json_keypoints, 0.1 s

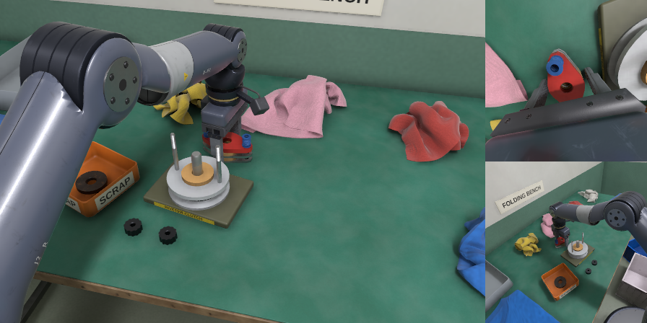R 696 -97 13, 0 -1 -100, -99 14 0, 72. Camera 37 -313 559, 74 21 -64, 27 -96 0
{"arm": {"points": [696.1, -95.9, 133.4, 741.7, -103.5, 13.4, 650.3, -90.3, 13.4]}}

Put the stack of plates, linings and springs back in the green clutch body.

{"arm": {"points": [696.0, -95.6, 133.7, 721.8, -100.4, 13.7, 670.0, -92.9, 13.7]}}
